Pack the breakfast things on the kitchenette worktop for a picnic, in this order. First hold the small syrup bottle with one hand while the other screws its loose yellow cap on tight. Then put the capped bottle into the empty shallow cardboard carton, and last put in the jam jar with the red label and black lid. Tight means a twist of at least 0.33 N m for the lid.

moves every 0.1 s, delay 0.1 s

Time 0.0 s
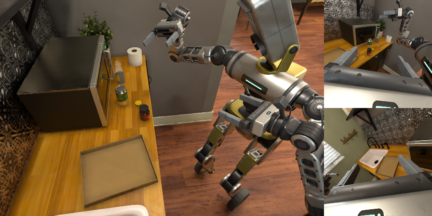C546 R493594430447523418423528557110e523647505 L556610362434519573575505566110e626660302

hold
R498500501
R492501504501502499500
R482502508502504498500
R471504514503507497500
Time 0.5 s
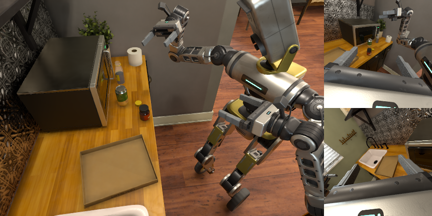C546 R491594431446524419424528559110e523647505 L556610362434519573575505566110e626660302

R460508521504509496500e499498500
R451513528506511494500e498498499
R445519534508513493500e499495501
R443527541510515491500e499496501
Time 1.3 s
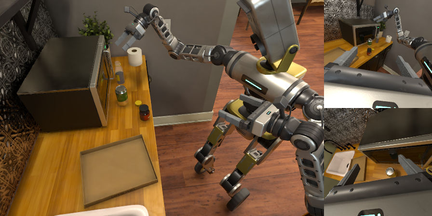C546 R448615463433557453459523588110e522643507 L556610362434519573575505566110e626660302

R473551560515513484500e500494502
R483549558514512484500e501495503
R492544554513510484500e500495502
R498538547512508486500e501495503
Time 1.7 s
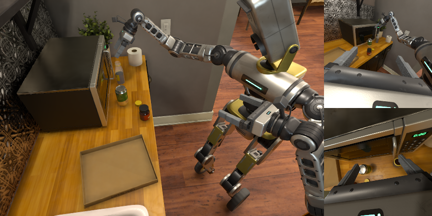C546 R438637489444580480480511597110e522641508 L556610362434519573575505566110e626660302

R502530538510506488500e499496501
R503521528507505491500e499498500
R502513516504503494500
R502505507
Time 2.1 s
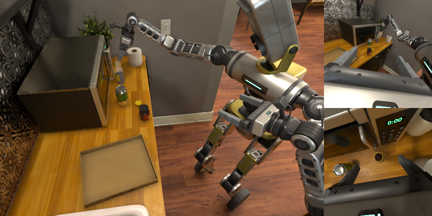C546 R438649503457590494489501599110e522639508 L556610362434519573575505566110e626660302

R501500502
hold
hold
R496510496500500500460
R492521493500500500460
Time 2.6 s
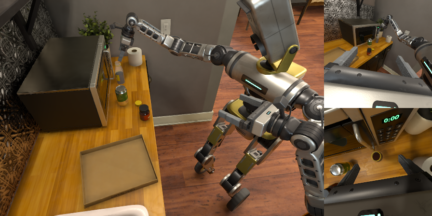C546 R439650505458591495489500599110e522639508 L556610362434519573575505566110e626660302

R489529493500500500467
R487531495
R490524497
R493514499
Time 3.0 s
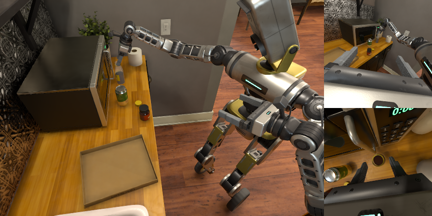C546 R434661502458591495489500599062e522643506 L556610362434519573575505566110e626660302

R497505500
hold
hold
R500500500500500500468
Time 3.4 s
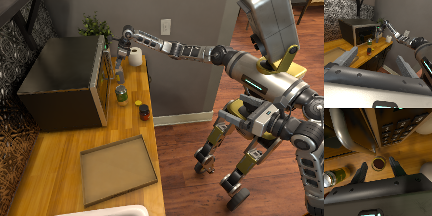C546 R432665502458591495489500599062e521644505 L556610362434519573575505566110e626660302

hold
hold
hold
R501496500
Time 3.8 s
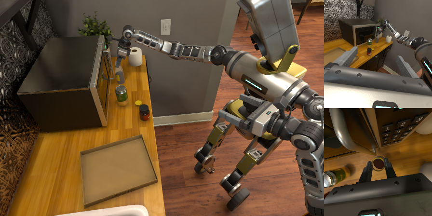C546 R432665502458591495489500599033e521644505 L556610362434519573575505566110e626660302

R503489500500500500497
R508479499e500497501
R514472498
R516472497
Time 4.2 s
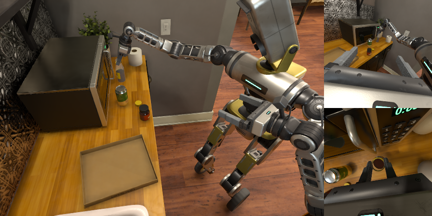C546 R435659501458591495489500599033e521643506 L556610362434519573575505566110e626660302

R514478497
R509487498
R504495499
hold
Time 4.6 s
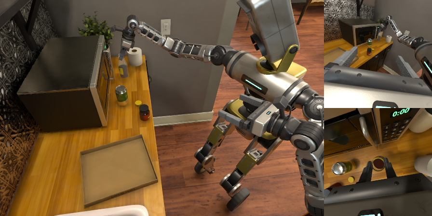C546 R440651500458591495489500599033e523641508 L556610362434519573575505566110e626660302

hold
hold
R506496491501497500500 L494507501500500500478
R513492479501494499500e503499503 L487515503499500499500
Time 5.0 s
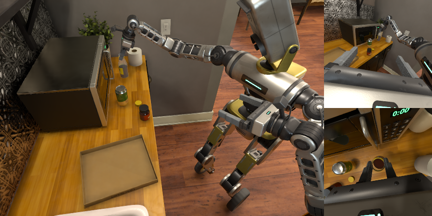C546 R440651500458591495489500599033e523641508 L555610362434519573575505566110e626660302

R521487467501490498500e507492509 L479523505499500498500
R526484460501486498500e508483513 L474528506499499498500
R528484455500485498500e505482510 L472530507499499498500
R528486453500485498500e501485505 L471531508498500498500
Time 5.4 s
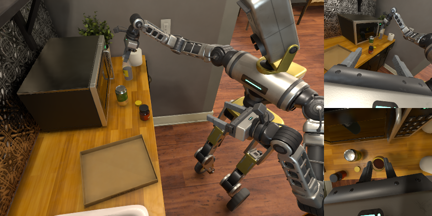C546 R450645485462592490472499596033e525638511 L545621364434522572574504567088e624664305

R526487451500484498500 L471531509498500498500
R524487450500484499500 L471530510498499497500
R523488450500484499500 L471529510
R522491450500484499500 L471529510499499498500
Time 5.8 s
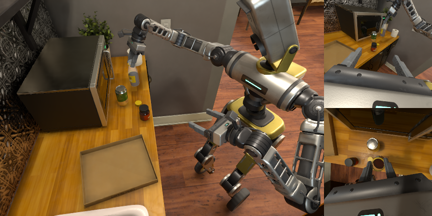C546 R461640463467593482450499587033e525629513 L532634369435526571574503567088e618669310

R520493450499485499500 L472529512498499497500
R519494448499485500500 L472528513498499498500
R516495446499485500500 L471528513498499498500
R515496445499485500500 L470527514499499498500
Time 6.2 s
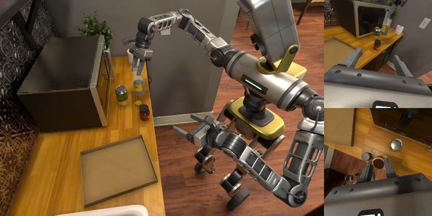C546 R470638441473593475432500573033e528601512 L519647374435530570574502567088e612672316

R514497444498484501500 L471526515499500498500
R513498445498484501500 L471527515498500498500
R513502447498485501500 L471526516498499497500
R512508451498485502500 L471526516
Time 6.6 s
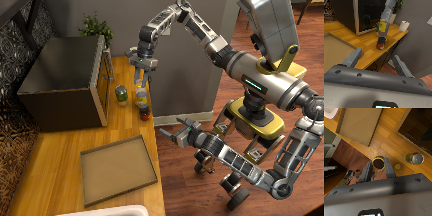C546 R476638417480593468417501555033e523586499 L506659381436534569574501567088e604674323

R509520462497485502500 L471525517499499498500
R506531473497487502500e484509486 L471524518498499498500
R503538485498491501500 L471522522
R501540493499495501500 L472521524
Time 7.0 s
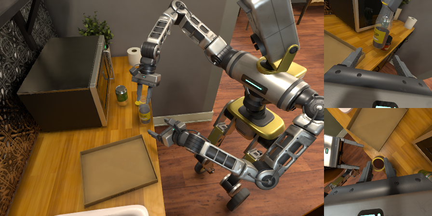C546 R480649402485591462407500537033e517584488 L493670389437537568573500568088e595673332

R500535497 L473518525
R500527498 L474515525e480495528
R500517499 L478513523
R500509500 L483510518
